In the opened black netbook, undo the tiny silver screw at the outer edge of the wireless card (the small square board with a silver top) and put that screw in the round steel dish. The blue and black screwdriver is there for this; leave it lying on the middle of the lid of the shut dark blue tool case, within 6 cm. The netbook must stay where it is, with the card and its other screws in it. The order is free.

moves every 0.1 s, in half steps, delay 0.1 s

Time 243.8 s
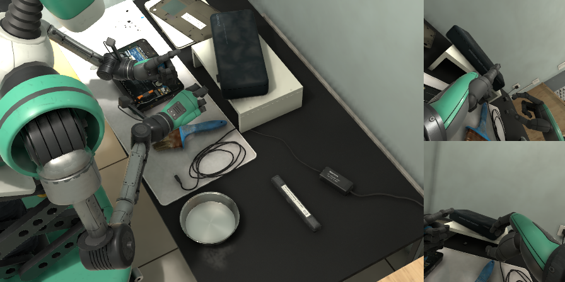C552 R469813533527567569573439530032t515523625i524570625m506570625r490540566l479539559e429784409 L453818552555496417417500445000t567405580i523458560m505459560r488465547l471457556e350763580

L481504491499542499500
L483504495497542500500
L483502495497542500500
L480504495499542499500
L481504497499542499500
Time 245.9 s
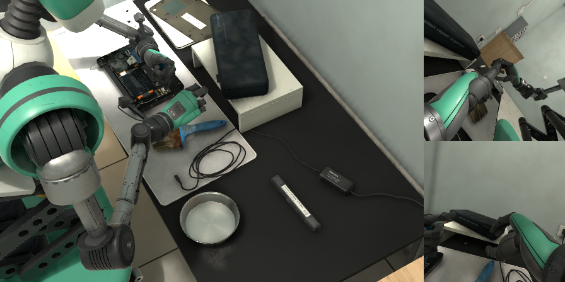C552 R469813533527567569573439530032t515523625i524570625m506570625r490540566l479539559e429784409 L439818551475497403403501525000t567405580i523458560m506459560r488465547l471457556e377763580

L512512495496470502500
L514510496494462500500
L516510501493460502500
L518510500493458502500
L518512500493456502500
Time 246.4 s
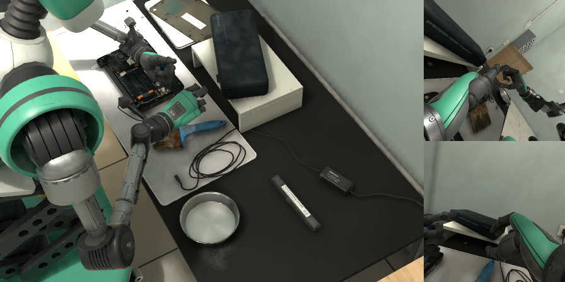C552 R469813533527567569573439530032t515523625i524570625m506570625r490540566l479539559e429784409 L444819550502497400400501498000t567405580i523458560m506459560r488465547l471457556e364761583

L516512501494458500500
L516512503494458500500
L516512506493456499500
L515512508493456499500
L515514508493456499500
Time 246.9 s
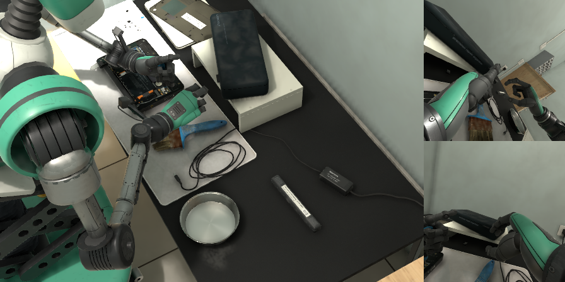C552 R469813533527567569573439530032t515523625i524570625m506570625r490540566l479539559e429784409 L450819551539498408408502461000t567406580i523458560m506459560r488465547l471457556e352762581

L513514509493458499500
L513514509494458500500
L513514512493456499500
L512514513493456499500
L512516513493456499500
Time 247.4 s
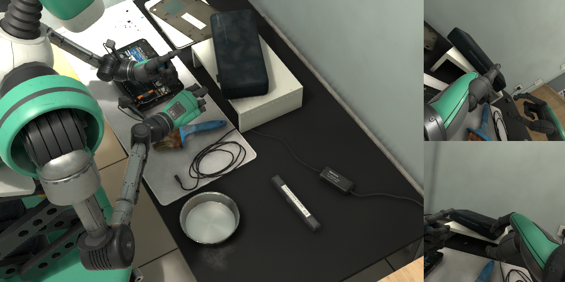C552 R469813533527567569573439530032t515523625i524570625m506570625r490540566l479539559e429784409 L456819554569498428428502431000t567406580i523458560m506459560r488465547l471457556e343768572

L509516514494456497500
L506516514494456497500
L504516517493456496500
L504516517493456496500
L504518517494456497500
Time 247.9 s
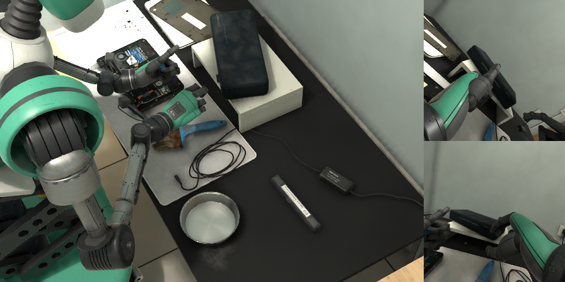C552 R469813533527567569573439530032t515523625i524570625m506570625r490540566l479539559e429784409 L460819559591498458458502409000t567406580i523458560m506459560r488465547l471457556e338777554

L501518517496456496500
L501518517496456496500
L498518517494458495500
L495518512494470495500
hold
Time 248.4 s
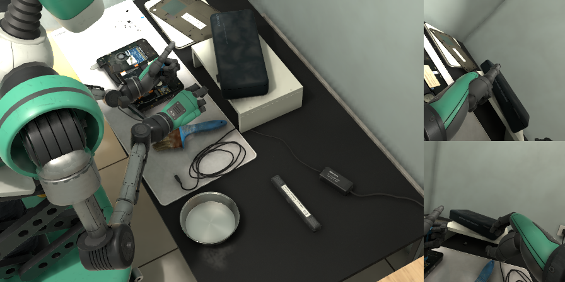C552 R469813533527567569573439530032t515523625i524570625m506570625r490540566l479539559e429784409 L462818565600498492493502400000t567406580i523458560m506459560r488465547l471457556e341784533

hold
L494518500
hold
L494514495497510495500
L492508488497526495500
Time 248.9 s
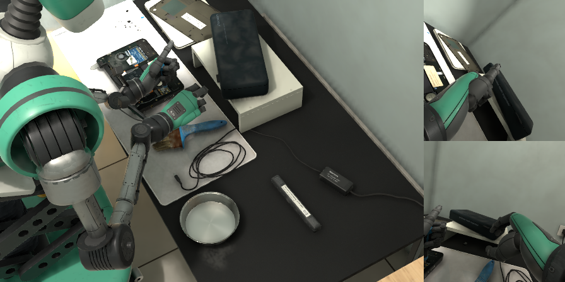C552 R469813533527567569573439530032t515523625i524570625m506570625r490540566l479539559e429784409 L462818565600498492492502400000t567406580i523458560m506459560r488465547l471457556e340784534

L492506482497536495500
L490504481497540495500
L491504484496540496500
L489502485496540496500
L488504484497540497500
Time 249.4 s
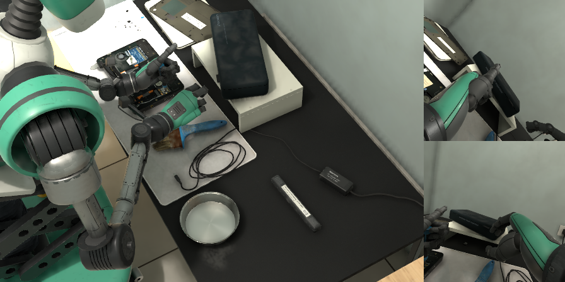C552 R469813533527567569573439530032t515523625i524570625m506570625r490540566l479539559e429784409 L460818559591497458458501409000t567405580i523458560m505459560r488465547l471457556e338776556

L488504484499542499500
L486504485499542499500
L487504488496540499500
L485502489496540499500
L482504487499542499500
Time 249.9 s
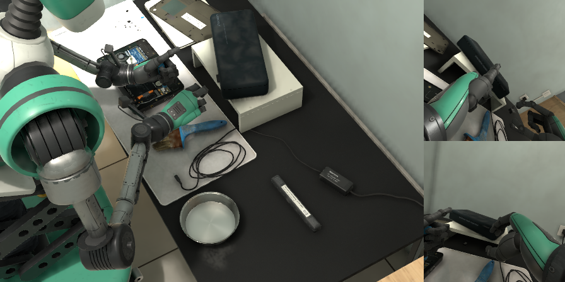C552 R469813533527567569573439530032t515523625i524570625m506570625r490540566l479539559e429784409 L456818554570496428428501430000t567405580i523458560m505459560r488465547l471457556e344767573

L484504488499542499500
L484504491497542500500
L483502492497542500500
L481504491499542499500
L481504494499542499500
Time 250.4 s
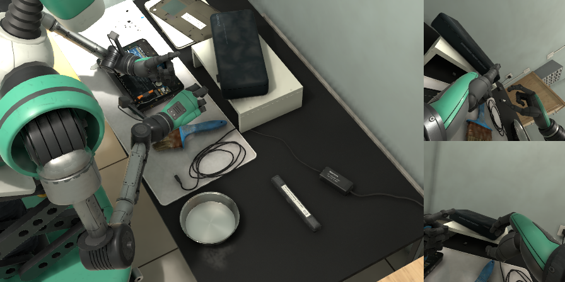C552 R469813533527567569573439530032t515523625i524570625m506570625r490540566l479539559e429784409 L450818551539496408408501461000t567405580i523458560m505459560r488465547l471457556e353762581

L483502495497542500500
L481502497497542500500
L481504497499542499500
L480502498499542499500
L482502500499542501500
